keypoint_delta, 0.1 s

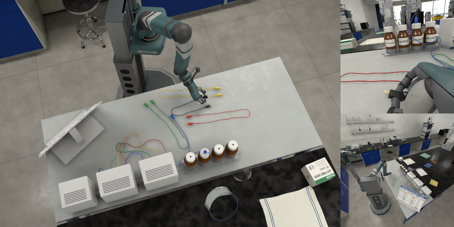R 159 1904 950, 74 68 -5, -8 1 -100, 2, tips 17 34 106, 19 57 107, 7 45 63. Base. Camera 1943, -3 91 41, 100 3 0

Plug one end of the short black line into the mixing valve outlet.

R498454478496503492495504501t502510495i502490495m500500500 B500500500
